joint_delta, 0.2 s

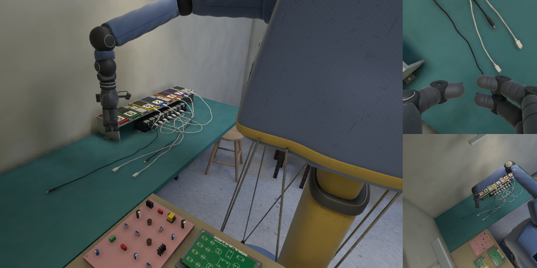R joints 91 10 -110 92 -67 2 37, 725 116 153, -2 6 -100, -71 70 6, 15, tips 0 -20 159, 15 19 160, -15 18 160. Torso joints 852. Base. Camera -7 686 629, 40 -77 -49, -87 -49 5

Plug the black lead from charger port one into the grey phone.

R501443496453507511438499t500500499i500501500m500500500 B500500500
